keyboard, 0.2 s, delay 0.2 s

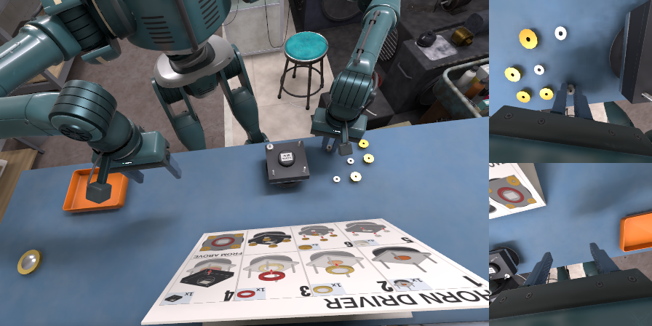R -236 423 197, -1 100 1, -100 -1 -8, 72. L 154 567 321, 0 100 0, -95 0 32, 14. Base. Camera 587, -12 89 45, 99 13 0

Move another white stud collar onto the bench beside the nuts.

L> x5
